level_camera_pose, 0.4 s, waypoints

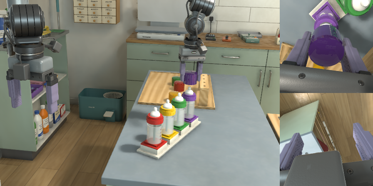R -256 323 779, 0 100 0, -95 0 32, 94. L 206 400 1272, 0 100 0, -100 0 -9, 54. Base. Camera 605, 1 35 94, 100 -2 0
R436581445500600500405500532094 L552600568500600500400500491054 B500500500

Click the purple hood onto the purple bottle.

R436581445500600500405500531094 L552604568500600500400500491046
